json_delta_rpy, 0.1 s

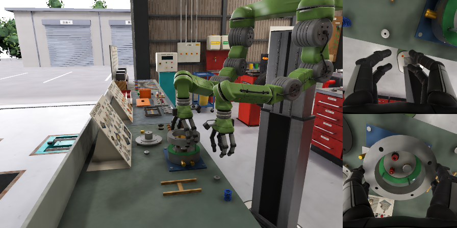R 562 -52 127, -1 0 -100, 7 100 0, 126, tips 18 -78 143, 18 79 143, -18 78 143, -18 -79 143. L 485 127 100, 0 0 -100, -16 -99 0, 37, tips 19 26 147, 18 -26 147, -18 -26 147, -18 26 147. Base. Camera 1107 794 519, -48 -83 -28, -87 50 -1

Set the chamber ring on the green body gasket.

{"right": {"position": {"x": 0.8, "y": -0.2, "z": -2.1}}, "left": {"grip": 0.30}}
